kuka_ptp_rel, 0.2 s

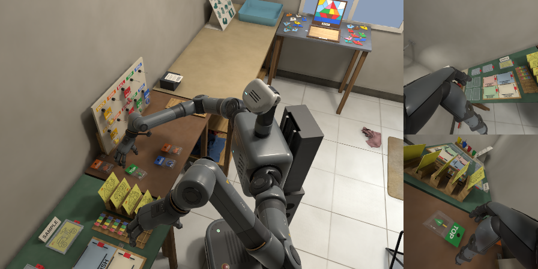R joints 30 56 -30 91 77 -58 -24, 629 -290 860, 1 -1 -100, 70 71 0, 88, tips 17 -6 124, 28 99 125, 6 99 125, -17 99 121. L joints 57 97 -4 105 98 -103 31, 467 387 1355, 0 0 -100, -100 0 0, 96, tips 17 13 122, 29 -106 123, 6 -107 125, -18 -107 121. Torso joints 651. Base. Camera 414 777 2098, -11 -69 -71, -99 15 1

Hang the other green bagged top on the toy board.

R: PTP_REL {A1 -2.90, A2 0.24, A3 -0.74, A4 5.10, A5 -3.42, A6 1.67, A7 4.27}
R: GRIP(81.6)
R: SET_thumb({thumb_x 0.0, thumb_y 3.1, thumb_z 0.0})
R: SET_index({index_x 0.2, index_y -4.0, index_z 0.0})
R: SET_middle({middle_x 0.0, middle_y -4.2, middle_z 0.0})
R: SET_ring({ring_x -0.2, ring_y -4.2, ring_z 0.0})
L: PTP_REL {A1 -0.40, A2 0.26, A3 0.37, A4 0.04, A5 0.22, A6 0.12, A7 -0.05}
